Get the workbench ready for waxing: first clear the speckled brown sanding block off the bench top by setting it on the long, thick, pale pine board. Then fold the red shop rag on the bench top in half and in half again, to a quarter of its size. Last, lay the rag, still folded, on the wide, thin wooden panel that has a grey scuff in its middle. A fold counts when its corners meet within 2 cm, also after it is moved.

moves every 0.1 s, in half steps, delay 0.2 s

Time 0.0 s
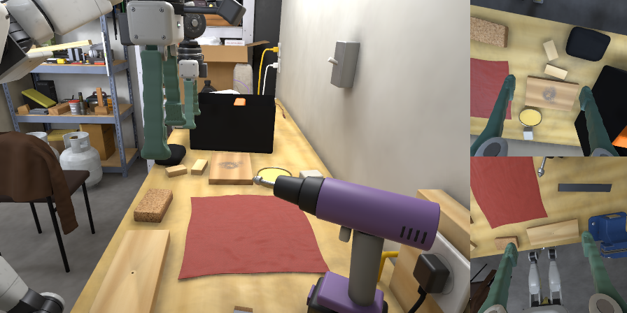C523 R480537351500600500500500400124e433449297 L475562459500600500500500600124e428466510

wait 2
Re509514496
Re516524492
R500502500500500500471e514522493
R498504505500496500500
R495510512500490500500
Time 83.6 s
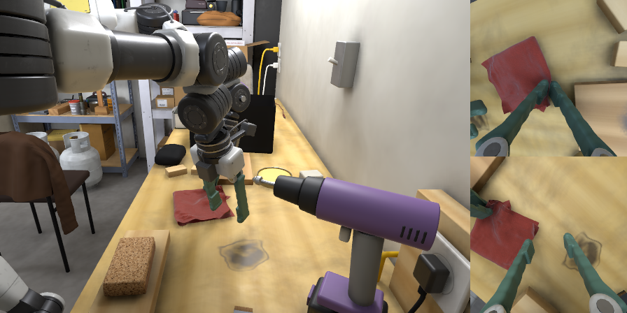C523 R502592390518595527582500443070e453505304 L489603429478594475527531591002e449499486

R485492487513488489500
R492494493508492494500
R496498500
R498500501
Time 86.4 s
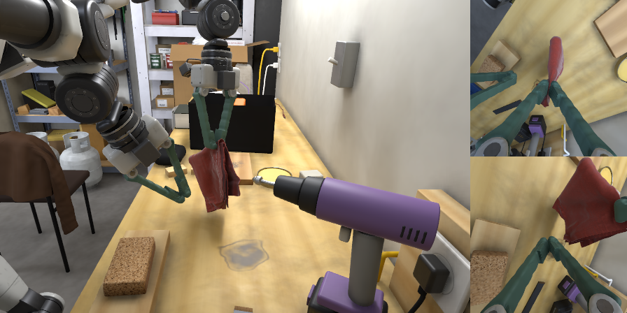C523 R480578379545585528565447555000e448487289 L494561403498598481581513557002e445469470

R489502505480472487500e503486525 L505496491499536489500
R489502505480472487500 L502494490499536489500
R490500503479472488500 L502494490499534489500
R490500503478472486500 L505494491497534490500
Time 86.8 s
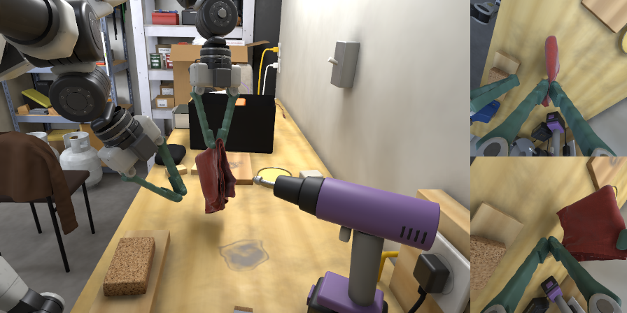C523 R477578380547584526546452575000e449484294 L495560401500598480594506533002e444467469

R491500504479474488500 L503496492499536489500
R491500504479474488500 L503494492499536489500
R491500504479472488500 L503494492499536489500e493482495
R489502505479472488500 L505494491499534489500
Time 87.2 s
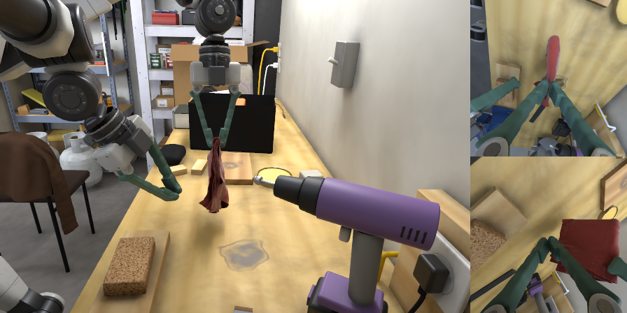C523 R475578381550584522524462589000e449481301 L496558398503598478600499506002e443465469

R488502503479474488500 L504494489499534489500
R489502505478474491500 L502496490499536489500
R492500506478472491500 L503494492500536487500
R491500504477472489500e495480531 L503494492501534488500
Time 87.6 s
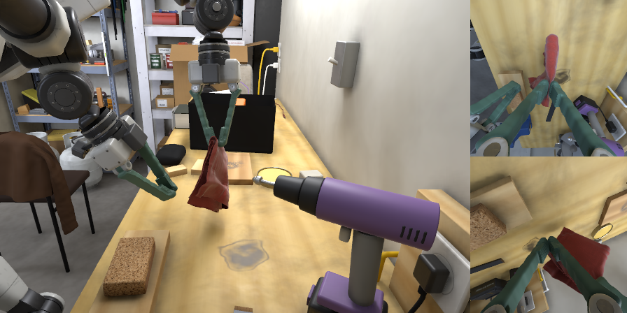C523 R473578382554582519501477597000e449478307 L496557396504597477597491479002e442462468

R490500503478476491500 L503494488501534488500
R490500503480480492500 L504496485501534488500
R495498503486484494500 L506498479499534489500
R498500501492490497500 L506502477499534489500
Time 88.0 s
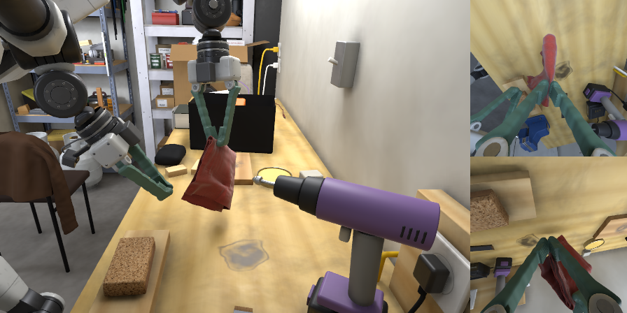C523 R471578383556581516480494598000e448475314 L497556394507597476587482454002e441460466

R500502500 L507502472500536487500e496490482
L504500471500536487500
R498500501500500500500 L503500474500534487500
L505502473498534487500
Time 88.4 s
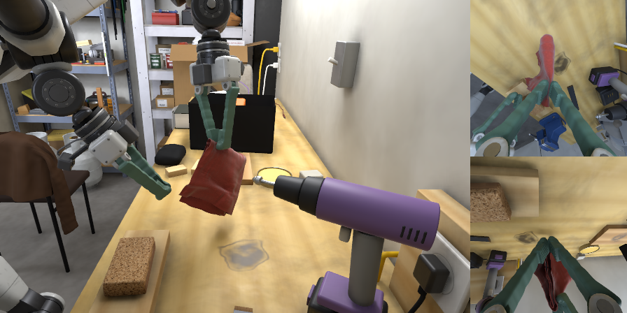C523 R471578383557581515474500597000e448475316 L498556389509596474569475432002e440459462

L507502472498534487500e507512488
L506502475500534487500e506510486
L505502473502534486500e502502481
L504500471502534486500
